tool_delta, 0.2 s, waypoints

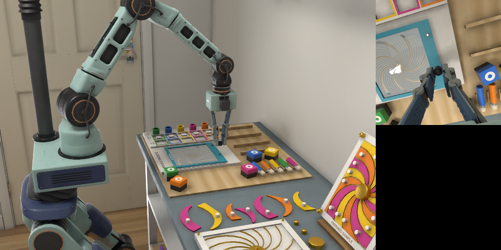R 115 664 1529, 0 100 1, 96 0 26, 17. Base. Camera 747, 0 37 93, 100 0 0

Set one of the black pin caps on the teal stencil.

R490496519500499500497
